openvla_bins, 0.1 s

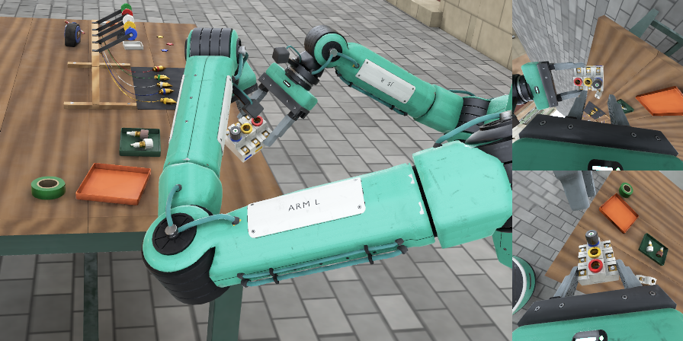R 1 -86 1388, -64 74 19, -64 -66 39, 70. L -49 -104 1282, 8 40 91, -87 47 -13, 40. Camera 657, 9 -90 -43

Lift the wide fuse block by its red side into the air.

129 125 125 134 133 129 134 129 128 129 128 128 128 93
